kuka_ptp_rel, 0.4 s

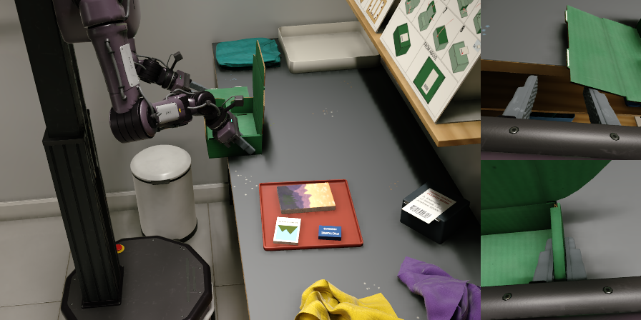R joints 9 25 -76 90 40 -52 43, 403 -53 823, 63 0 -77, -1 -100 0, 9. L joints -6 54 -86 83 64 -8 64, 293 309 807, 87 -6 -49, -4 -100 5, 54. Torso joints 890. Base. Camera 276 -1600 1870, 5 82 -57, 100 -9 -4

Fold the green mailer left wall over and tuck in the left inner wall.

R: PTP_REL {A1 0.16, A2 -0.23, A3 -0.11, A4 -0.01, A5 0.23, A6 -0.51, A7 -0.26}
R: GRIP(7.1)
L: PTP_REL {A1 7.08, A2 13.30, A3 -5.14, A4 10.36, A5 -9.95, A6 9.96, A7 1.25}
L: GRIP(53.8)
